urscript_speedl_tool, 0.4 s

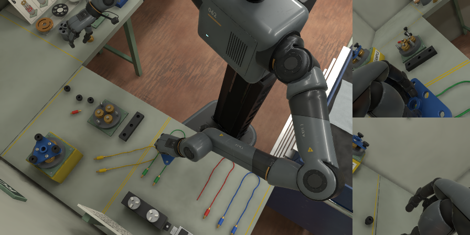R -407 949 750, -35 93 -15, -76 -37 -54, 23, tips 16 19 124, 26 74 125, 6 44 75, -13 40 66. L -36 1049 329, -1 100 0, 91 0 -42, 19, tips 17 -30 123, 25 -66 124, 6 -65 124, -13 -42 57. Camera 2023, -1 92 40, 100 1 0

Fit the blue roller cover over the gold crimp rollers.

speedl(in_tool([0.000, 0.000, 0.000, 0.00, 0.00, 0.00]), a=5) # right
rq_move(192) # right
set_thumb([0.000, 0.000, 0.000]) # right
set_index([0.000, 0.000, 0.000]) # right
set_middle([0.000, 0.000, 0.000]) # right
set_ring([0.000, 0.000, 0.000]) # right
speedl(in_tool([0.030, -0.237, -0.001, -0.01, 0.00, 0.29]), a=5) # left
rq_move(243) # left
set_thumb([0.000, 0.000, 0.000]) # left
set_index([0.000, 0.000, 0.000]) # left
set_middle([0.000, 0.000, 0.000]) # left
set_ring([0.000, 0.000, 0.000]) # left
